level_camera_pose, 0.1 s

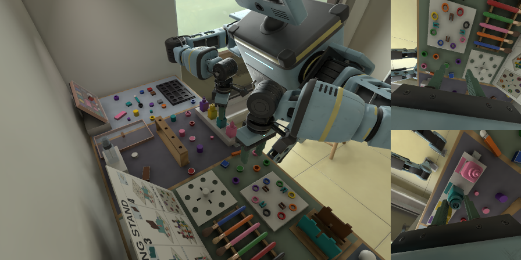R 98 568 707, 0 100 0, -28 0 -96, 37. L 156 494 408, 0 100 0, -85 0 -52, 48. Base. Camera 666, -2 68 73, 100 3 0
R525642427500600500472500404037 L539623352500600500415500448048 B500500500

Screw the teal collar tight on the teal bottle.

R525642427500600500522500402037
